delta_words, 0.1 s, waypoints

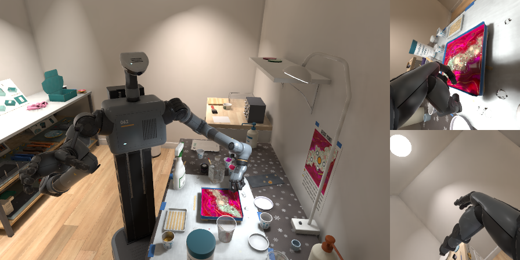R -326 330 462, 73 -7 -68, -67 -26 -69, 96, tips 17 -13 122, 29 106 123, 6 107 125, -18 107 121. L 258 806 982, 32 93 -18, 69 -10 72, 12, tips 17 -26 108, 26 -66 109, 6 -44 74, -13 -40 66. Base. Camera 881, 1 42 91, 100 -2 0

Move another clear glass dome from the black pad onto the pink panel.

R right 0 L right 80 down 9 away 48 tipnear 6 ccw 18 tipright 6 close 1t500500500i500500500m500500500r500500500 B500500500
